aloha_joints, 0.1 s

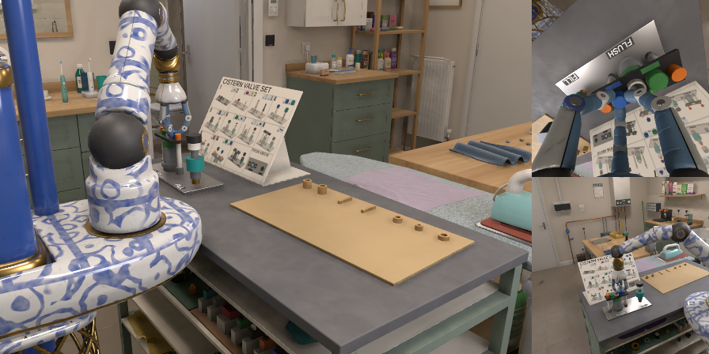R joints -54 40 3 73 -4 66 28, 381 459 141, 3 -1 -100, 86 50 2, 17, tips 0 -17 146, 13 7 146, -15 8 147. Torso joints 584. Base. Camera -250 -947 503, 54 78 -32, 82 -57 0
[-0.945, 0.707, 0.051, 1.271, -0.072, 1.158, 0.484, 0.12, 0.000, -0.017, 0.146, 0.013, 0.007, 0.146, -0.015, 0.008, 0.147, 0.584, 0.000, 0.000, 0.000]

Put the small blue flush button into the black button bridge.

[-0.946, 0.708, 0.049, 1.269, -0.071, 1.158, 0.493, 0.01, 0.000, -0.013, 0.144, 0.008, 0.005, 0.144, -0.009, 0.005, 0.144, 0.584, 0.000, 0.000, 0.000]
